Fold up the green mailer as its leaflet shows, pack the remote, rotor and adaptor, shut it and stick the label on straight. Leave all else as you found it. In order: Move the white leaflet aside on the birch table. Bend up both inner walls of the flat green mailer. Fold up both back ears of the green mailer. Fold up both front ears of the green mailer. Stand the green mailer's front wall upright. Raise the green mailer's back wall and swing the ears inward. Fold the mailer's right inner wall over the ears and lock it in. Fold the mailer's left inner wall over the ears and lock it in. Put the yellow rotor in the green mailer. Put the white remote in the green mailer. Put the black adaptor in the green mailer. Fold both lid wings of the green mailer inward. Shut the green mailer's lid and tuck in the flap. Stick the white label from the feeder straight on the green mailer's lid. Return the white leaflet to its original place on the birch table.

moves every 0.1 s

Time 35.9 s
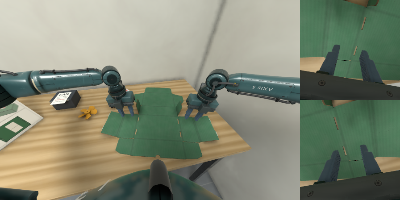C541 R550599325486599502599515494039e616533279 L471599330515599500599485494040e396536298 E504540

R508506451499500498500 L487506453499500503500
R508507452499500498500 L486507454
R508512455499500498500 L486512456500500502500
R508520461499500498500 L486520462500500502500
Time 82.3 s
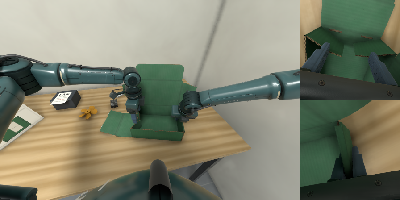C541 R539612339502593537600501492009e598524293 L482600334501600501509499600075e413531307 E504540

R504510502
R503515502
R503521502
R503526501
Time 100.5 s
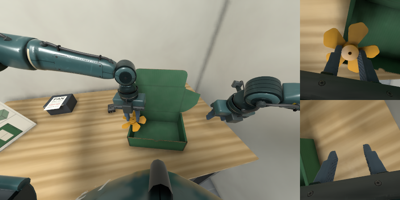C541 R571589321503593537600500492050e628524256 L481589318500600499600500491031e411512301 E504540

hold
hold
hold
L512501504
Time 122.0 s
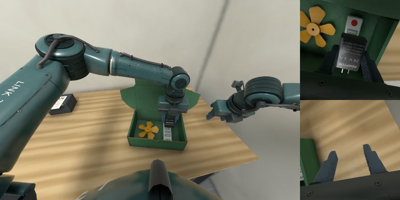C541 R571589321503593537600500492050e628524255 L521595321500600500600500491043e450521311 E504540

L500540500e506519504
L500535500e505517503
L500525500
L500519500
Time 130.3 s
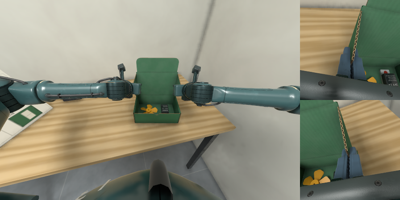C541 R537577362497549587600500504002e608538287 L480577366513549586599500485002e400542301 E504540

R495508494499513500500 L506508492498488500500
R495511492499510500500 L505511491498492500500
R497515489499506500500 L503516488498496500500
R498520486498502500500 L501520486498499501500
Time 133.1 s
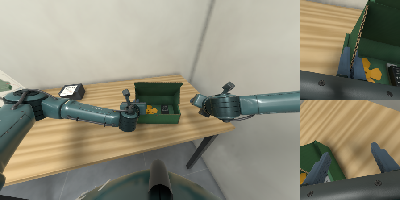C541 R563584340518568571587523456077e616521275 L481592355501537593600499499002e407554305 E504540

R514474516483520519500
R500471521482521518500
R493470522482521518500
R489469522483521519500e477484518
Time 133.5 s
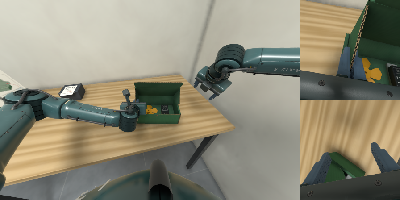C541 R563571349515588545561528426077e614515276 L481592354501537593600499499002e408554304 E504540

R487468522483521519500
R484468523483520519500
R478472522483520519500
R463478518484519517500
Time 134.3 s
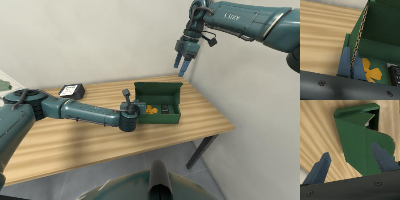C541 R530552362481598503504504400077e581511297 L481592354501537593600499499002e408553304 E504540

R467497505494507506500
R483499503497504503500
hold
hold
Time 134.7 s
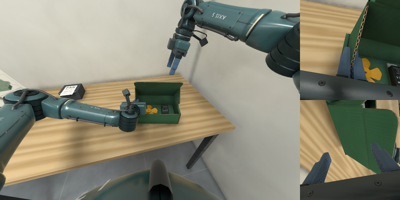C541 R523551363478598500499500400077e573513300 L481592354501537593600499499002e407553305 E504540

hold
hold
hold
R501501503
hold
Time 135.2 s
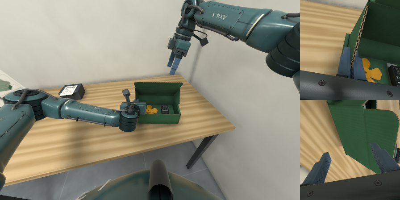C541 R524551363478598500499500400077e573513300 L481592354501537593600499499002e407553305 E504540

hold
hold
R494504491e509496495
R488507481500501500500e515493493
R490508480
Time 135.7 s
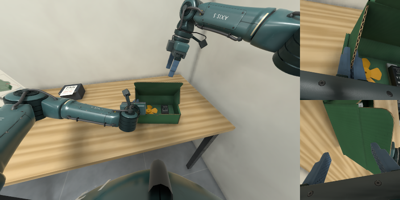C541 R521553359478598500499500400077e576511298 L481592354501537593600499499002e407554304 E504540

R494510484
R498511487
R499512487
R500513488
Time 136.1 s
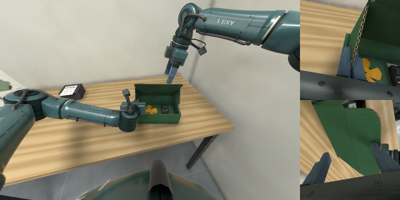C541 R520557352478598501498500400077e582511297 L481592354501537593600499499002e408554304 E504540

R500515489
R500517491
R500519493
R501520496
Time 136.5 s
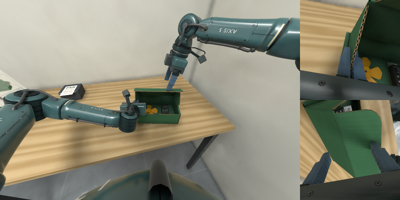C541 R519563348478597500498500400077e586513296 L481593354502537593600499499002e407554304 E504540

R501521499
R501521501
R501519503
R500513502
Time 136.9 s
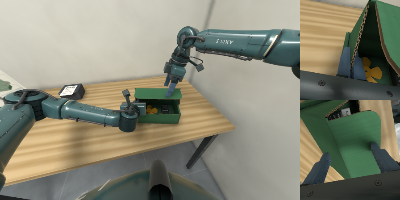C541 R519570347478597500498499400077e587516297 L481593354502538593600499499002e407554304 E504540

R500507502
R500505502501500500500
hold
R500504502500500500532
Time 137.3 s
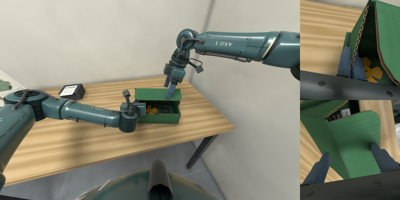C541 R519571347478597499498499400077e587517297 L481593355502537593600499498002e407554304 E504540

R500503501497500500500
R500503498493500500500
R500501495489500500500
R499499494487500500500 L500503501496499501514
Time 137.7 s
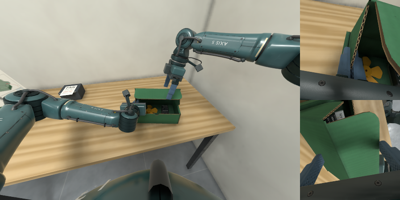C541 R520571345478597487498487401109e585518298 L481593354502538592600499499004e407554304 E504540

R499499495488500501500 L499502502
R499499497491500501500
L500499500
R500500499 L500499497
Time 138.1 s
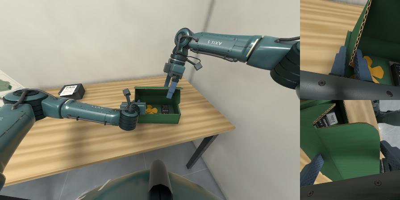C541 R519571344477595477498476403109e581520300 L481593354501541591600500499016e407553304 E504540

L499499487
L496499477500500500540
L490499472498498498540
L482499473495495496540e486501492
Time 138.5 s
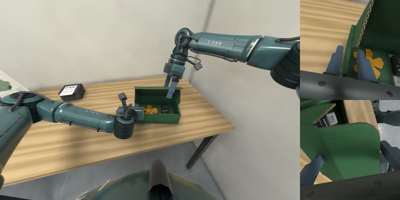C541 R519571344477595477498476403109e581520300 L478593344500543590600498501031e405555303 E504540

L468500481490490490540e474496484
L455499491485485485534e461492474
L453500497482482482500e459490470
L460500500481482481500e467488472
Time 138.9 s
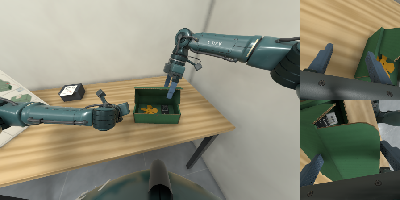C541 R519571344477595477498476403109e581520300 L460593341493563577594478526067e391552293 E504540

L476500507480483481500
L490501513480483481500
L498501515480483481500
L501501516480483480500
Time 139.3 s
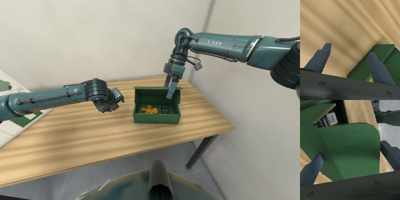C541 R519571344477595477498476403109e581520300 L455593345496583556578467554070e386549289 E504540

L502500516481484480500
L502500516481484480500
L502499516481484480500
L504499516480484481500
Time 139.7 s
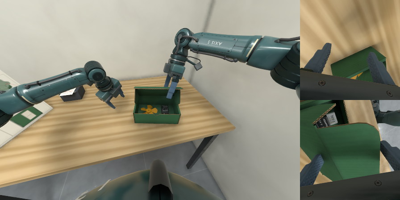C541 R519571344477595477498476403109e581520300 L456593353513594531550467580070e389550291 E504540

L509499516480483482500
R500501500499500500500 L517499517481481485500
R500502497 L530501515482480492500e533500525
R500504493 L541503513484481498500e543497529
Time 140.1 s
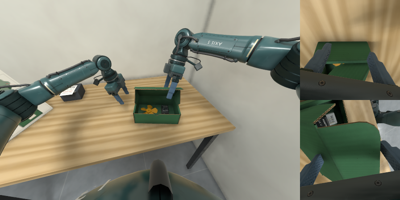C541 R519571343477595477498476403109e581520300 L466593361528596507515489598070e399551299 E504540

R500505492 L538505509487485501500e540496524
R500505492e505498497 L528508506491490501500e531500516
R500505492 L516512504496494501500
R500505493 L507515501
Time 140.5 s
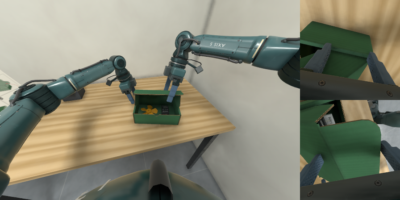C541 R519573340477595477498476403109e584519299 L476597363526597499502500600070e413551307 E504540

R500506493 L502516500
R500506493 L502515500
R500504495 L501512500500500500500
hold
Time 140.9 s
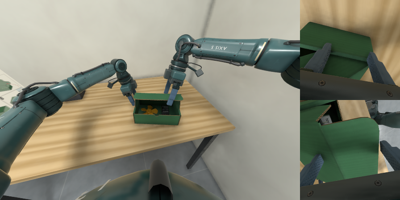C541 R519574338477595477498476403110e586520298 L477599364527596500502500600070e413553308 E504540

hold
hold
R500505505501501500500 L500514500
R500508508503503500500 L501516500
R500510509509503499500
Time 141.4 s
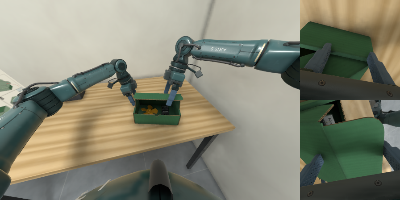C541 R519576340476596482496481402109e586520299 L477599364527596500502500600070e414553308 E504540

R501512510516501499500
R501514511520500499500
R502517512521500499500
R501518513519500499500
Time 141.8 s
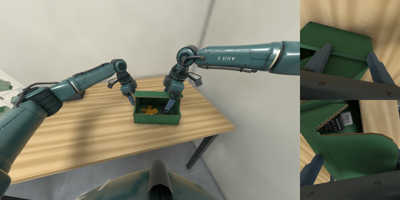C541 R520581343478597508496507400109e592518295 L477599364527596500502500600070e414553308 E504540

R501518513515500499500
R500518515509500500500
R501517516504500500488
R501512513498500500500
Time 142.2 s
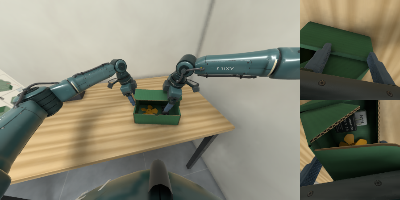C541 R520586350479594526496525403105e593519296 L477599364527596500502500600070e414553308 E504540

R501511509491500500490
R501512501486501501477
R500512498486501501500
R500519494492500500500
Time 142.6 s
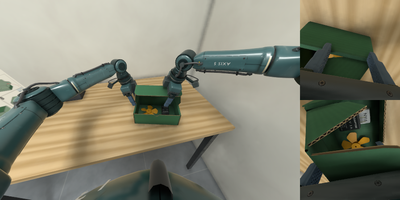C541 R520584352478595522496522402092e591520297 L477599364527596500502500600070e414553308 E504540

R500528490498500500500e502504500
R500531486500500500500
R500529484498500500500
R500525486492500500500
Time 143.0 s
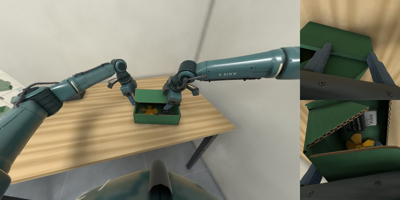C541 R520588350479589539496539408089e593517294 L477599364527596500502500600070e414553308 E504540

hold
hold
hold
Re492498504
R499520488e486487503
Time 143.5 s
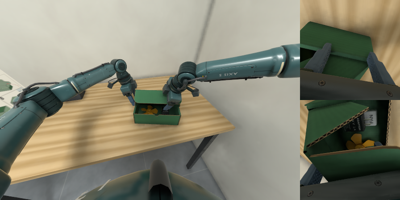C541 R520588350479589539496539408089e593515294 L477599364527596500502500600070e414553308 E504540

Re483484502
Re481485502
Re480487502
Re480490502
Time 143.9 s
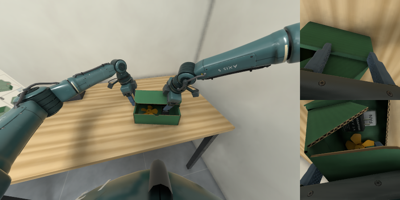C541 R520588350478590539495539408090e584502291 L477599364527596500502500600070e414553308 E504540

R499519490487500500510e484495503 L501517500
R499516492489500499500 L501519500
R500508499493499500500 L501521500
R500502505497500501500e510511504
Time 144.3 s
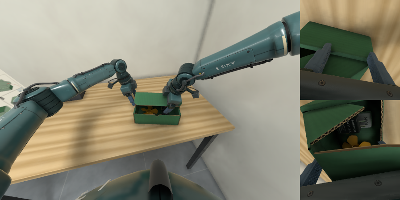C541 R520590348480591537496537407101e578497290 L477599364528596500502500600070e414553308 E504540

R500499507500500500500e509509503
R500497508502500501500e506504501
R500496509506500501500e503499499
R501497512511500500500e499497498
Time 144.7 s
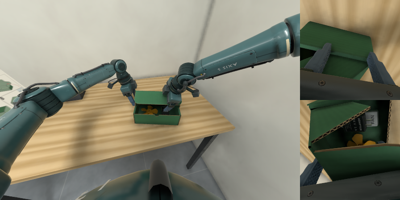C541 R520588350480589542496542409100e580497290 L477599364528596500502500600070e414553308 E504540

R501498515514500500500e499499499
R501499515516500500500e504505502
R501497516518500500500e513514505
R501496516518500500500e519524508
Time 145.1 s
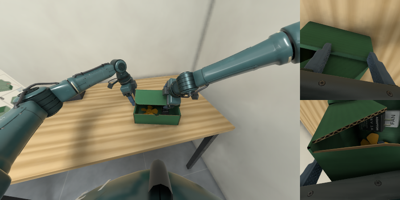C541 R520586355481577561497562422100e582499290 L477599364528596500502500600070e414553308 E504540

R501494516518500500500e522529508
R501493516519500500500e520530508
R501493515519500500500
R501493514519500500500
